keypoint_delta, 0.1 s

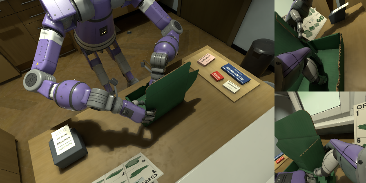R 2 588 354, 58 65 49, 64 0 -76, 33, tips 14 15 125, 21 66 126, 4 62 126, -13 60 122. L 13 704 461, 0 100 0, 27 0 96, 42, tips 15 -18 124, 21 -76 125, 4 -75 125, -13 -75 121. Base. Camera 722, -7 79 60, 100 9 0

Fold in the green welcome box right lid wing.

R502502498519500479483500522t503528494i500485495m501496497r501496498 L500514501497500488505501517t504492499i500502500m500500500r500500500
